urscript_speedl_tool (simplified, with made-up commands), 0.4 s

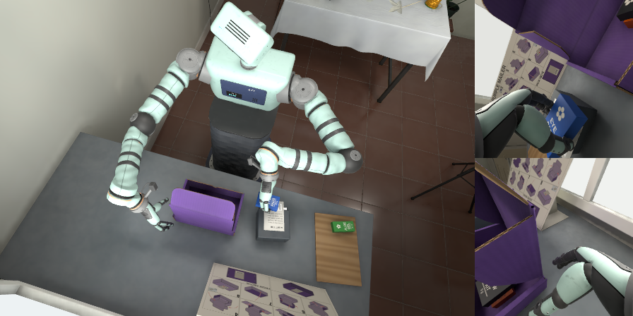R -198 957 242, 46 80 38, 20 33 -92, 79, tips 13 -7 104, 18 84 106, 4 85 105. L 167 948 287, 30 95 -11, 24 4 97, 49, tips 12 -8 105, 18 -68 105, 3 -70 105. Base. Camera 1863, 5 90 44, 100 -6 0

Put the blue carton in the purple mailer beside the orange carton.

right: speedl(in_tool([-0.001, 0.000, 0.000, 0.00, 0.00, 0.00]), a=5)
right: rq_move(6)
right: set_thumb([0.000, 0.000, 0.000])
right: set_index([0.000, 0.000, 0.000])
right: set_middle([0.000, 0.000, 0.000])
left: speedl(in_tool([0.278, 0.024, -0.078, 0.00, 0.00, 0.00]), a=5)
left: rq_move(147)
left: set_thumb([0.000, 0.000, 0.000])
left: set_index([0.000, 0.000, 0.000])
left: set_middle([0.000, 0.000, 0.000])
set_base([0.000, 0.000, 0.000])
